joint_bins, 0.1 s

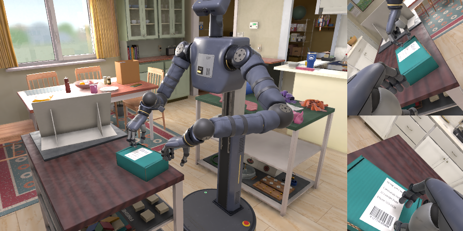R joints 28 13 -46 103 8 -81 36, 522 -19 930, 0 0 -100, 97 23 0, 32, tips 15 23 124, 24 71 126, 7 70 126, -10 41 66, -21 39 60. L joints 27 54 -31 91 101 -68 -66, 494 269 962, 4 -17 -98, -23 96 -18, 40, tips 15 -19 124, 21 -74 126, 4 -74 125, -12 -75 122, -27 -77 109. Torso joints 810. Base. Camera 988 990 1468, -52 -78 -34, -83 56 -2

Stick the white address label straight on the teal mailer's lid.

128 136 133 134 136 127 124 85 128 128 128 127 127 128 127 128 128 128 128 128 128 128 128 128 128 128 127 128 128 128 107 128 128 128 128 128 128 128 128 128 128 128 128 128 128 128 128 128 128 128
